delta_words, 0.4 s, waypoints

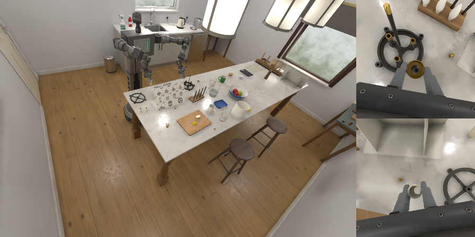R -157 1122 1567, 42 85 -31, -60 0 -80, 25. L 265 1153 1823, 43 86 -28, -56 1 -83, 38. Base. Camera 1303, 12 74 66, 99 -16 0

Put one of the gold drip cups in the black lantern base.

R right 0 tipaway 0 close 24 L right 49 down 38 away 32 ccw 3 close 36 B500500500
